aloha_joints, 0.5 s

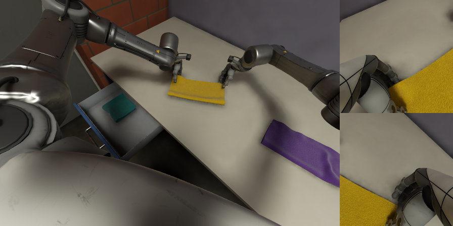R joints 71 30 -74 52 -97 51 -154, 743 -37 854, -28 15 -95, 94 23 -24, 44, tips 14 21 134, 25 81 135, 6 81 135, -11 81 131. L joints 77 54 -101 100 58 -50 87, 684 211 853, -24 -11 -96, -96 -12 26, 43, tips 14 -21 134, 25 -80 135, 7 -81 135, -11 -81 132. Torso joints 744. Base. Head 22 58. Camera 121 27 1428, 49 20 -85, 37 -93 0
[1.338, 0.944, -1.757, 1.738, 1.007, -0.866, 1.524, 0.42, 0.014, -0.021, 0.134, 0.025, -0.080, 0.135, 0.007, -0.081, 0.135, -0.011, -0.081, 0.132, 1.237, 0.521, -1.291, 0.905, -1.692, 0.897, -2.680, 0.42, 0.014, 0.021, 0.134, 0.025, 0.081, 0.135, 0.006, 0.081, 0.135, -0.011, 0.081, 0.131, 0.744, 0.000, 0.000, 0.000, 0.384, 1.011]

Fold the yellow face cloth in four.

[1.356, 0.922, -1.767, 1.675, 1.041, -0.836, 1.466, 0.46, 0.014, -0.019, 0.134, 0.025, -0.082, 0.135, 0.007, -0.083, 0.135, -0.011, -0.083, 0.132, 1.257, 0.529, -1.292, 0.915, -1.698, 0.908, -2.658, 0.44, 0.013, 0.021, 0.134, 0.025, 0.082, 0.135, 0.006, 0.082, 0.135, -0.011, 0.082, 0.131, 0.747, 0.000, 0.000, 0.000, 0.383, 1.011]
